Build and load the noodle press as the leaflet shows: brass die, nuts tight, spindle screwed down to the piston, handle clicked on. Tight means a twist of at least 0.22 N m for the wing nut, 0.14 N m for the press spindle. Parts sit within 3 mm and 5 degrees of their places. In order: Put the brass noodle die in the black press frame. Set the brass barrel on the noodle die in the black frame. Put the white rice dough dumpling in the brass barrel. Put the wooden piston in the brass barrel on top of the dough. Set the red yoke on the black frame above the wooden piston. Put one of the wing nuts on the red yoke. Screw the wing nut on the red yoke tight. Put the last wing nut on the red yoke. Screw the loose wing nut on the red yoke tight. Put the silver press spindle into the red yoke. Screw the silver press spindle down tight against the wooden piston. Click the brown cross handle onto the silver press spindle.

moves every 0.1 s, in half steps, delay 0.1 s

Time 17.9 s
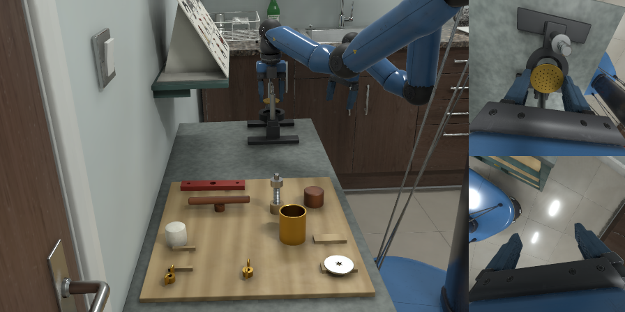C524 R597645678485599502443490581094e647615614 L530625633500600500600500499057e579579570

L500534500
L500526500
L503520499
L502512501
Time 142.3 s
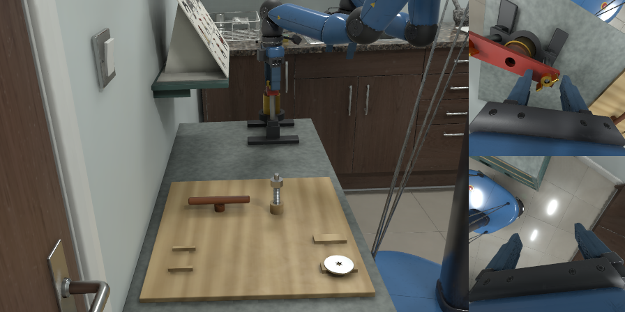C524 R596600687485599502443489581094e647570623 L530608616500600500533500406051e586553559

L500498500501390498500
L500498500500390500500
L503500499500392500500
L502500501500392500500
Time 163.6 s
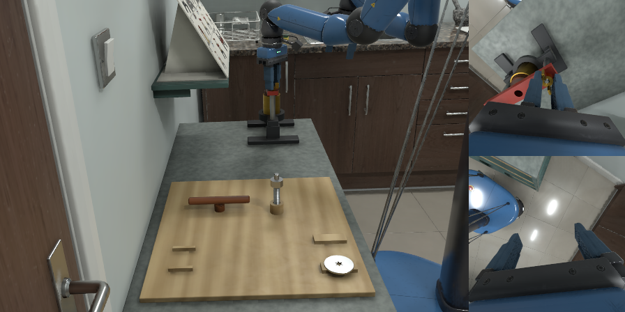C524 R596600687485599502443489581094e647570623 L530609616500600500431500428020e586553559

hold
hold
L500500500500546500500
L500500500500592500500
L500500500500608500500
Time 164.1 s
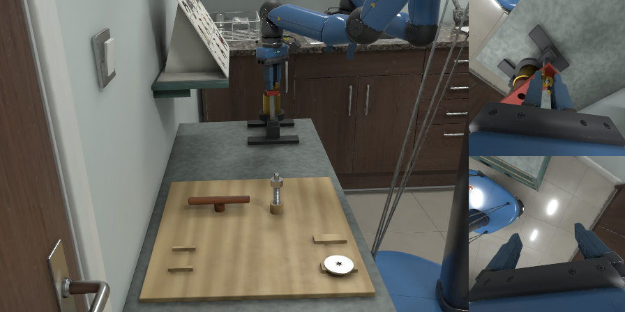C524 R596600687485599502443489581094e647570623 L530609616500600500416500446020e586553559

L501500498500608500500
L501500498500608500500
L500500500500602500500
L500500500500564500500
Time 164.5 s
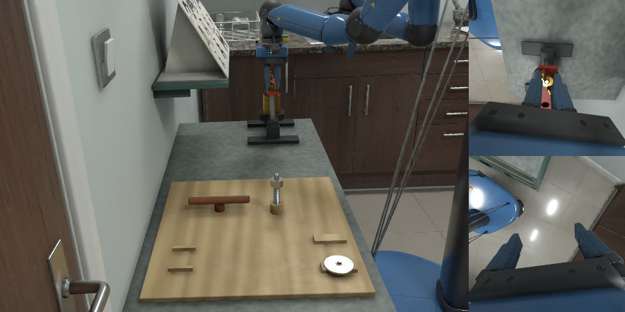C524 R596600687485599502443489581094e647570623 L530609616500600500403500524020e586553559

hold
hold
hold
L500500500500504500526
hold
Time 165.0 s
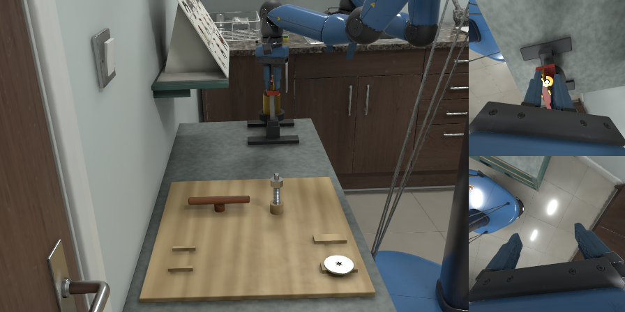C524 R596600687485599502443489581094e647570623 L530609616500600500408500540020e586553559

hold
hold
hold
hold
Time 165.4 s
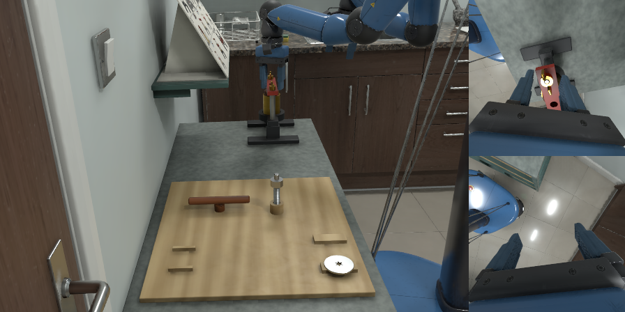C524 R596600687485599502443489581094e647570623 L530609616500600500409500542046e586553559

L501488498
L501466498
L501460498500496500500
L499470497500488500500
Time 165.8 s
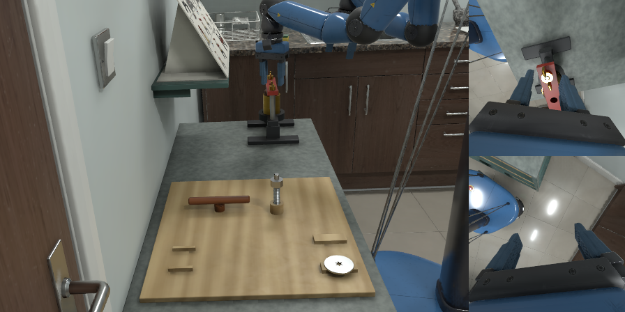C524 R596600687485599502443489581094e647570623 L530604616500600500409500541046e586553559

L499484487500480500500
L498492474500470500500
L498498457500464500500
L498502443500462500500
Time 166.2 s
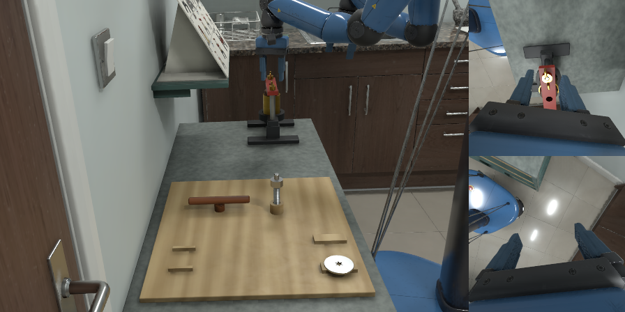C524 R596600687485599502443489581094e647570623 L530601612500600500403500524046e586554558

L499506428500462500500
L498510418500462500500
L496512412500462500505
L495514409498462499500
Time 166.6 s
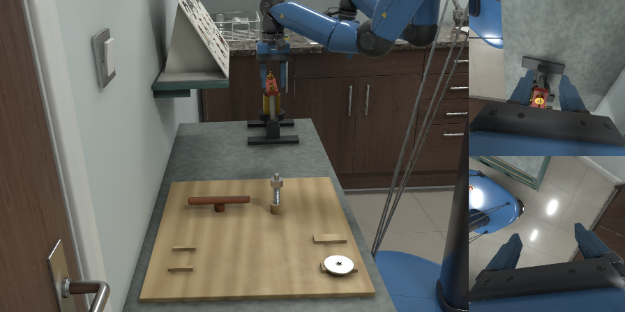C524 R596600687485599502443489581094e647570623 L529603596500600501400500495046e590560549

L496514407498462499500
L496514407500464500500
L496512407500464500500
L497512410497462501500
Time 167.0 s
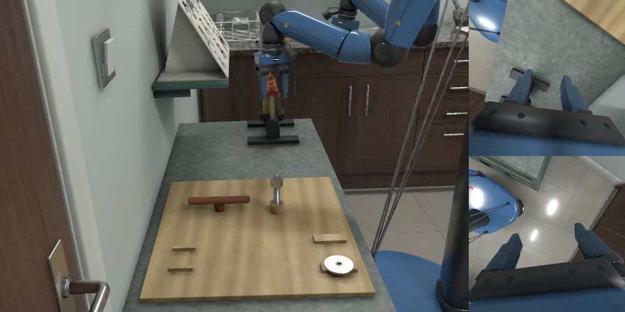C524 R596600687485599502443489581094e647570623 L528606575500600501406500467051e596564538

L497512413497462501500
L496512414500462500500
L496512414500462500500
L496512414498462499500
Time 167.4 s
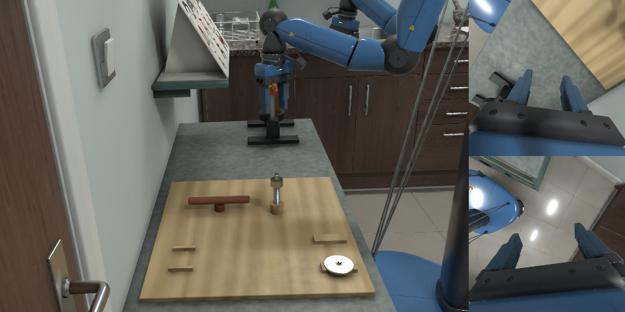C524 R596600687485599502443489581094e647570623 L527609556500600501419500441051e600567531

L496512412498462499500
L496512412499462502500
L497514413499462502500
L497514413500462500500
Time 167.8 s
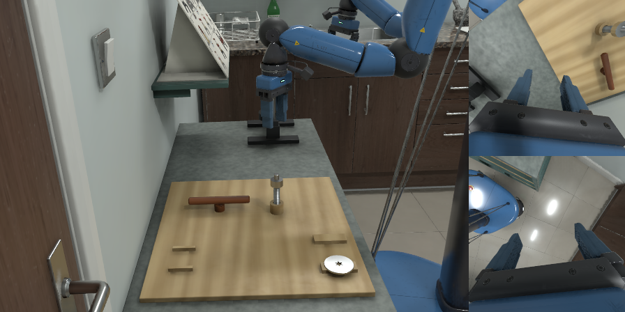C524 R596600687485599502443489581094e647570623 L526611536500600500440500420051e603568526

L496512412498464499500
L495512409498462499500
L494514411499462502500
L496514412499462502500
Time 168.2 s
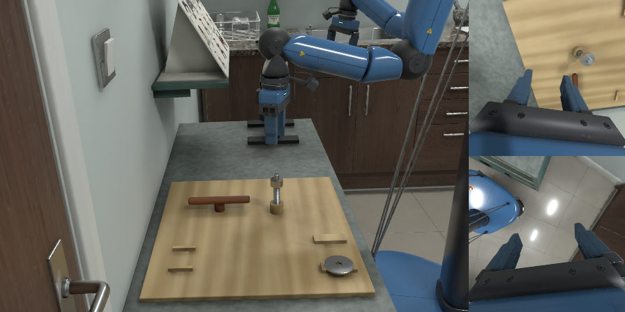C524 R596600687485599502443489581094e647570623 L525614517500600501466501406051e604568522

L498512416498464499500
L498510423498468499500
L498508440499476502500
L497504462499484502500
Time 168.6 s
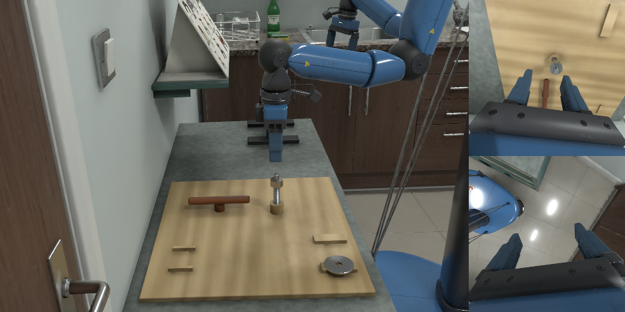C524 R596600687485599502443489581094e647570623 L524617499500600500491500400051e601567518

L498502482498492499500
hold
hold
hold
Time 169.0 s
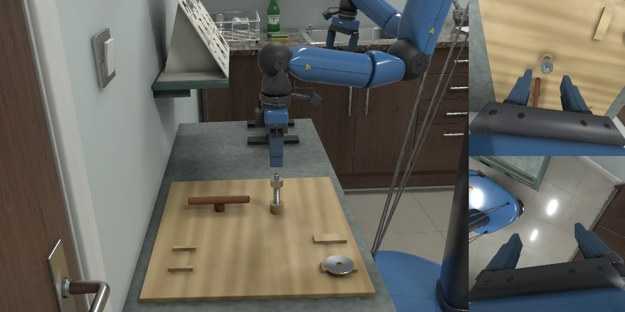C524 R596600687485599502443489581094e647570623 L524618495500600500496500400051e600567516

hold
hold
L501520498
L503542499
L503554499
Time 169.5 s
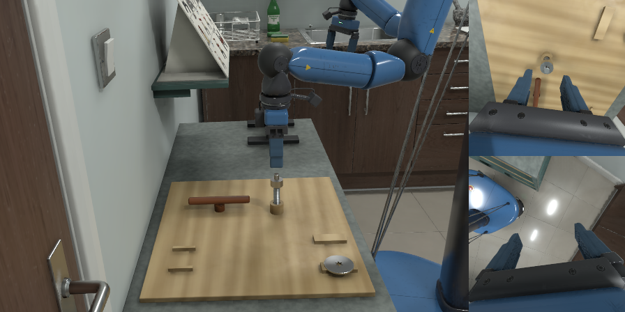C524 R596600687485599502443489581094e647570623 L524619495500600500496500400051e600567516

L500554500
L500546500501498503500
L500534500
L500520500500500500500
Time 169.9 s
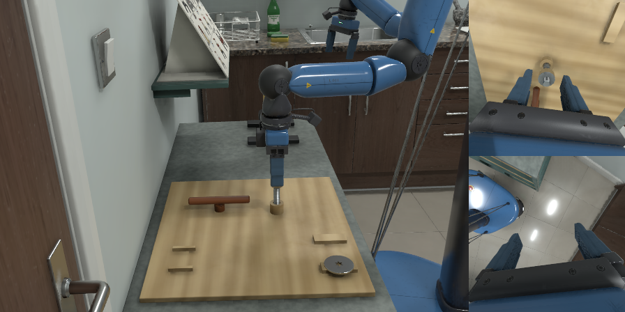C524 R596600687485599502443489581094e647570623 L524631495500600500496500400051e601567516

hold
hold
L502498501500500500470
hold
hold
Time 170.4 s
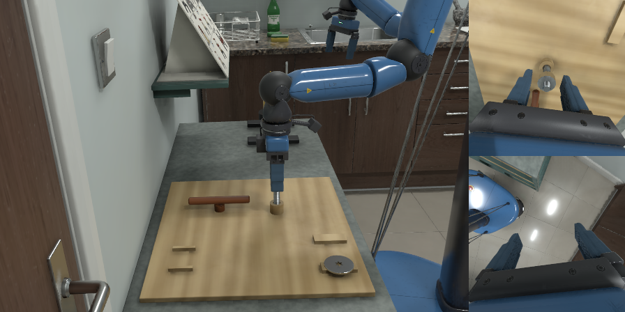C524 R596600687485599502443489581094e647570623 L524633495500600500496500400051e601567516

hold
hold
hold
hold
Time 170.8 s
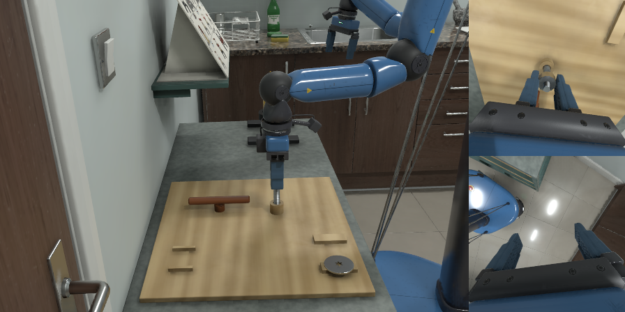C524 R596600687485599502443489581094e647570623 L524633495500600500496500400030e601567516

hold
L500496500
L500480500
L500460500
L500446500
L500446500
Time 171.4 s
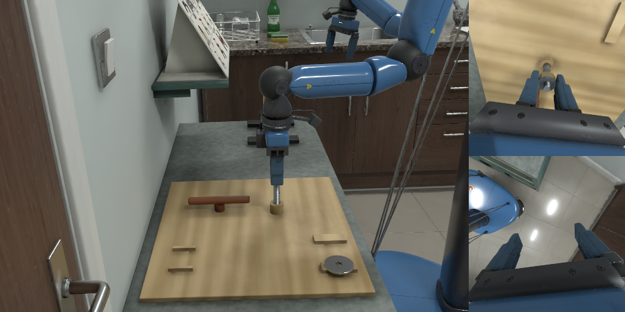C524 R596600687485599502443489581094e647570623 L524629495500600500496500400030e601567516

L500464500
hold
hold
hold
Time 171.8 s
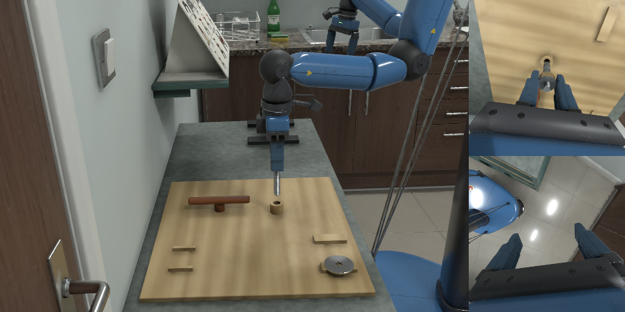C524 R596600687485599502443489581094e647570623 L524622496500600500496500400030e601567516

hold
hold
L500498500
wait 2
L499486504500492500500
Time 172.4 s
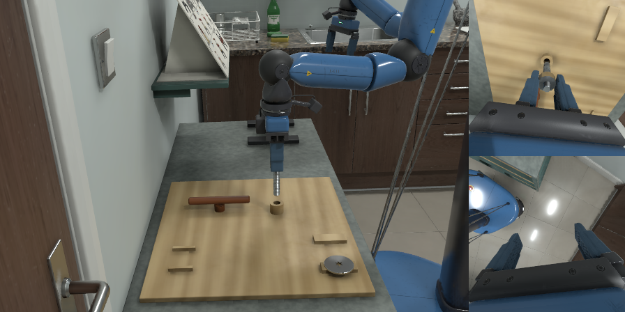C524 R596600687485599502443489581094e647570623 L524622495500600500496500400030e601567516

L499472509502482501500
L497464522502472501500
L494462540503466499500
L490460556503464499500
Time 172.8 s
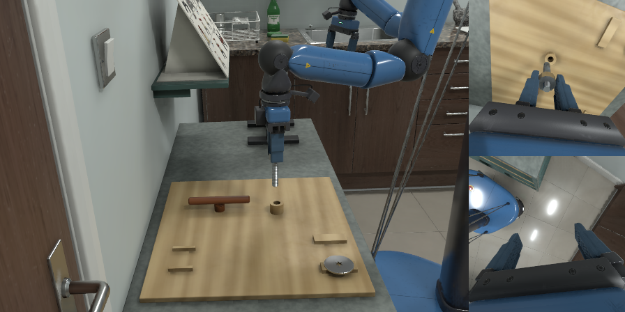C524 R596600687485599502443489581094e647570623 L523616499500600501513501401030e601567517

L487460571504462501500
L485462585504462501500
L483464595504462501500
L481466601504462501500
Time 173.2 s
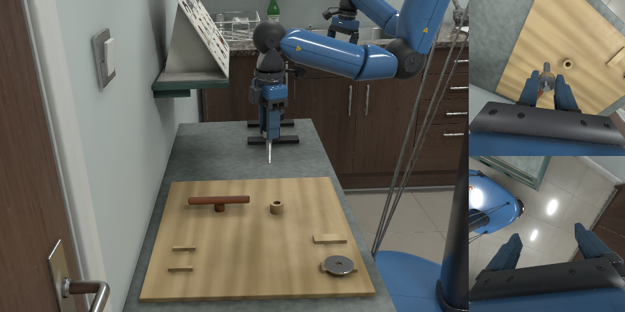C524 R596600687485599502443489581094e647570623 L520608516499600503540503409030e599567520

L481466604504464501500
L479466604505464503500
L479466604505462503500
L479464604504462501500
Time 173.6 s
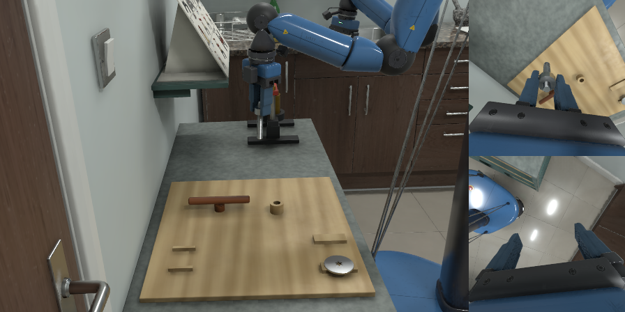C524 R596600687485599502443489581094e647570623 L516601539496600505564507424030e595565525

L480466603504462501500
L481466601504462501500
L482466600504462501500
L486468597504462501500
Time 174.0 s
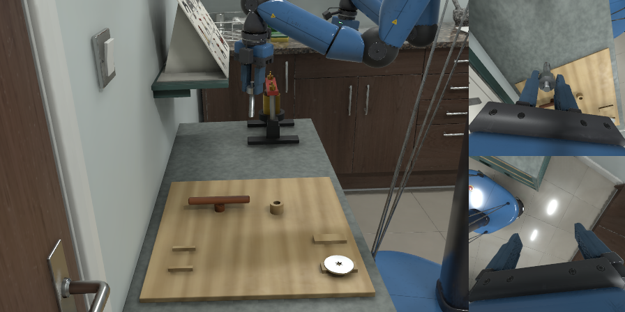C524 R596600687485599502443489581094e647570623 L512594561494600506583508445030e588562533

L490472595504462501500
L497474595503462499500
L504476593501462498500
L512480588502462497500
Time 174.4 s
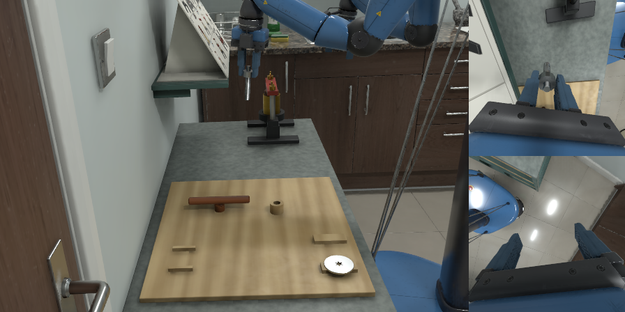C524 R596600687485599502443489581094e647570623 L510588583493600506596509472030e582557543

L517484585502462497500
L524486585501462496500
L530490584499462494500
L535496583499462494500
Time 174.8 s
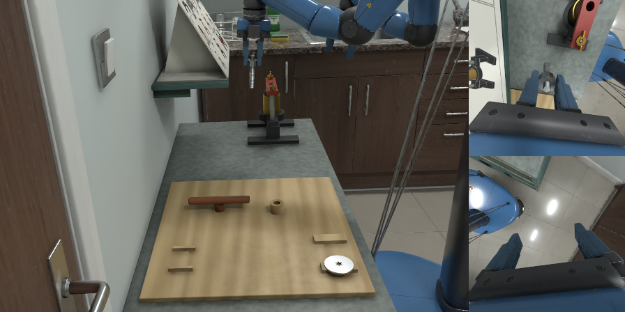C524 R596600687485599502443489581094e647570623 L515585602494600504600505501030e579553553

L540500583499462494500
L542504583499464494500
L542506583498464496500
L538510575498466496500
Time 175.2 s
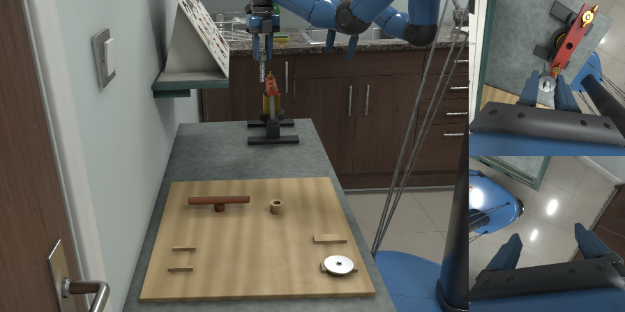C524 R596600687485599502443489581094e647570623 L523586620498600501596502529030e580548563

L533510564499470497500
L524508543501480498500
L515504525500490500500
L505502511500496500500
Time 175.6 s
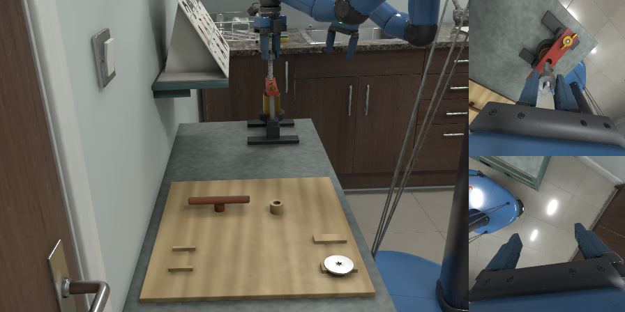C524 R596600687485599502443489581094e647570623 L530588632500600500589500546030e581543572

hold
L501498498
hold
hold
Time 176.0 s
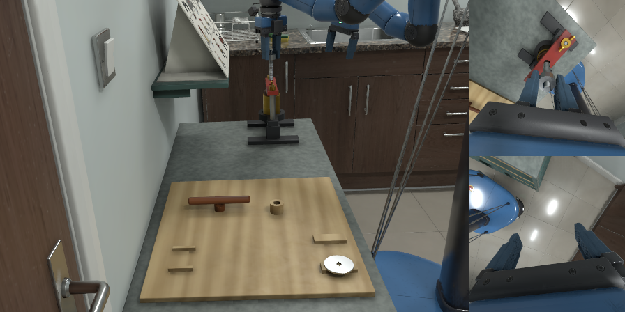C524 R596600687485599502443489581094e647570623 L530589633500600500588500547030e581542572

L501508498
L501518498
L501518498
L501512498
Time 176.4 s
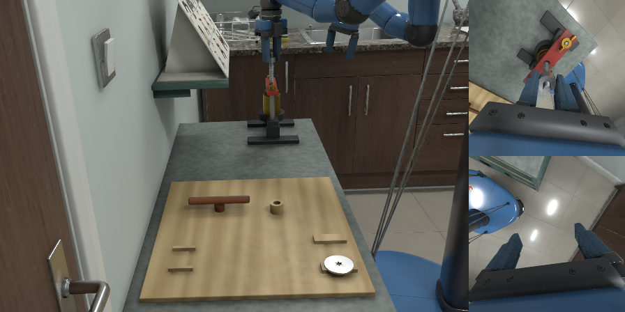C524 R596600687485599502443489581094e647570623 L530591633500600500588500547030e581543572

hold
hold
L503502499500546500500
L503502499500592500500
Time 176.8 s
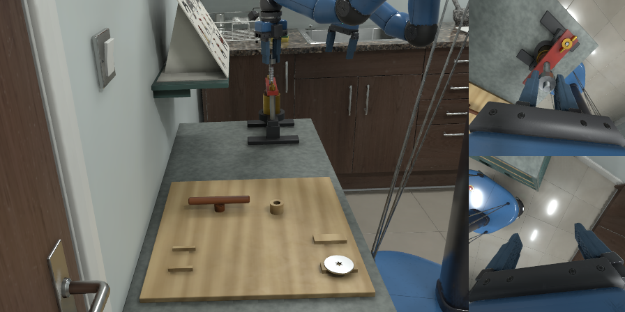C524 R596600687485599502443489581094e647570623 L530592633499600500590500543030e581543572

L501502498500606500500
L501502498500608500500
L501502498500610500500
L501502498500610500500
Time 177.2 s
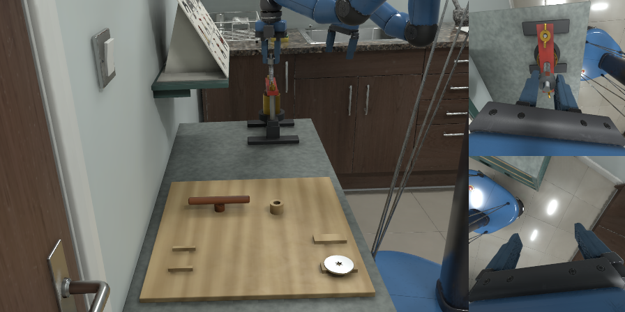C524 R596600687485599502443489581094e647570623 L530592633500600500594500465030e581543572

L501502498500608500500
L501502498500608500500
L501502498500610500500
L501502498499610502500
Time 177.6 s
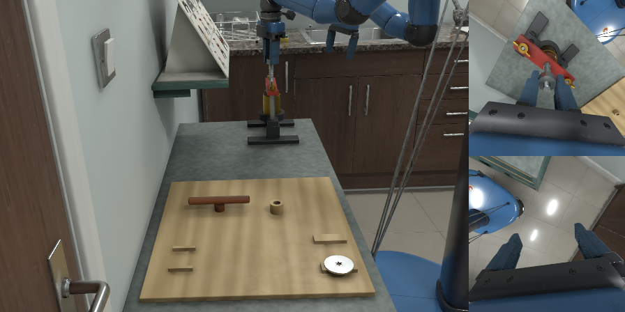C524 R596600687485599502443489581094e647570623 L530592633500600500537500407030e581543572

L501502498499610502500
L500502500500608500500
L500502500498608499500
L500502500500610500500
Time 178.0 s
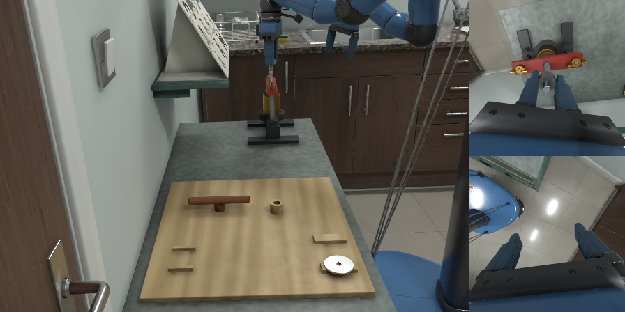C524 R596600687485599502443489581094e647570623 L530592633500600500457500410030e581543572

L500502500500610500500
L500502500500610500500
L502502501500608500500
L502502501500608500500
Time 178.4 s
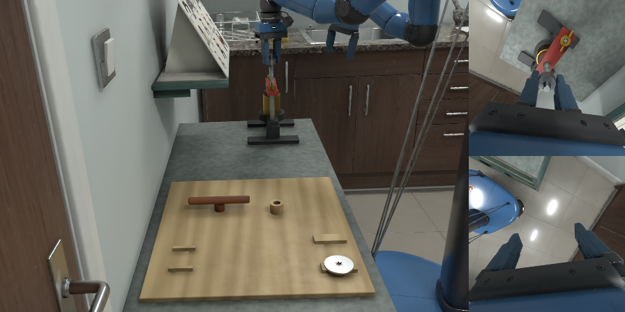C524 R596600687485599502443489581094e647570623 L530593633500600500404500471030e581543572

L502502501500610500500
L502502501500610500500
L503502499500608500500
L503502499500608500500
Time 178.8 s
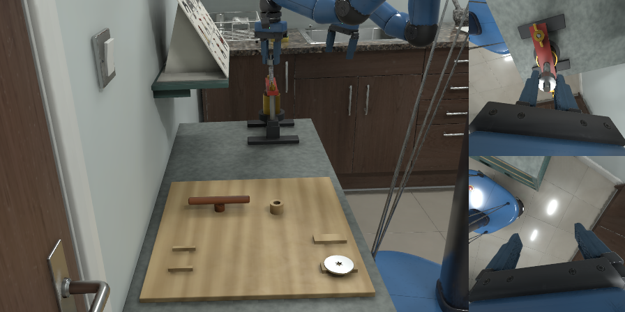C524 R596600687485599502443489581094e647570623 L530593633500600500414500551030e581543572

L503502499500610500500
L503502499500610500500
L503502499500608500500
L503502499500610500500
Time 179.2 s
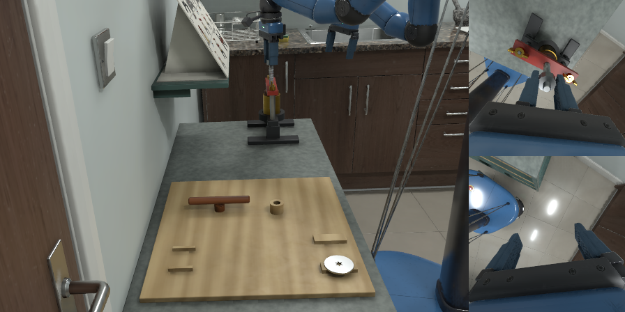C524 R596600687485599502443489581094e647570623 L530593633500600500479500598030e581543572

L503502499500610500500
L503504499500604500514
L503504499500572500511
L501504498500536500500
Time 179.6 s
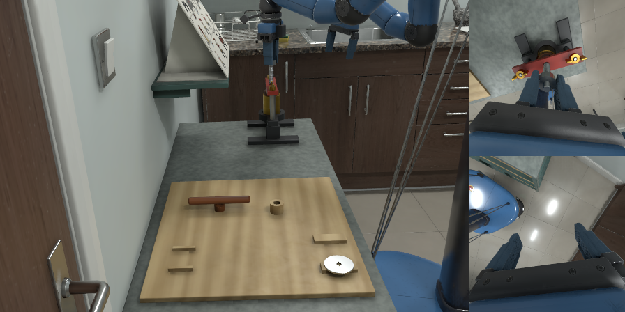C524 R596600687485599502443489581094e647570623 L530593633500600500554500584030e581543572

L501502498500514500500
L500500500
hold
hold
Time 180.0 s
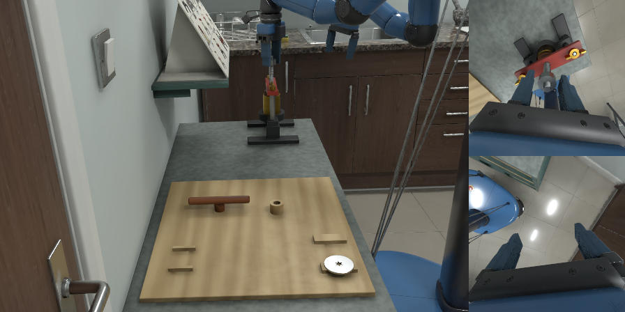C524 R596600687485599502443489581094e647570623 L530593633500600500562500578044e581543572

hold
hold
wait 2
L500500500500454500500
L500500500500408500500
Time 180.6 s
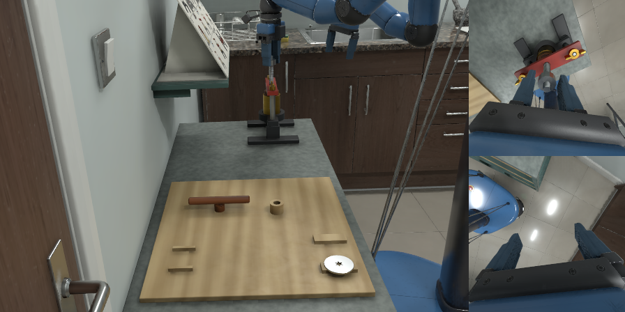C524 R596600687485599502443489581094e647570623 L530593633500600500562500578041e581543572

L500498500500392500500
L500498500500392500500
L500500500500392500500
L501500498500390500500
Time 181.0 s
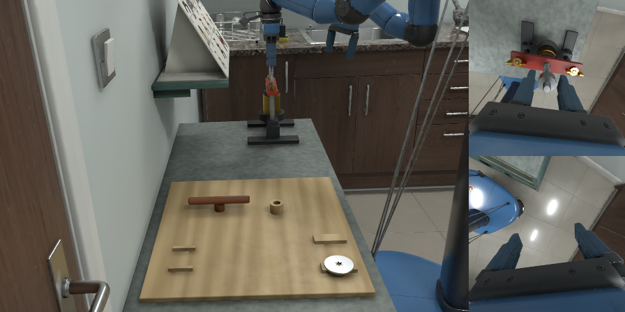C524 R596600687485599502443489581094e647570623 L530593633500600500492500600041e581543572

L501498498500392500500
L500498500500392500500
L500500500500392500500
L500500500500390500500
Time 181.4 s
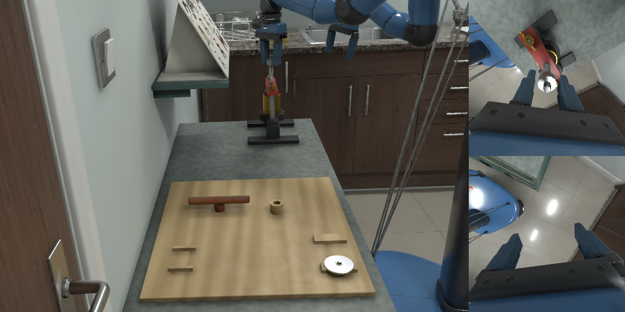C524 R596600687485599502443489581094e647570623 L530593633500600500421500562041e581543572

L500498500500390500500
L500498500500390500500
L502498501500392500500
L502500501500392500500
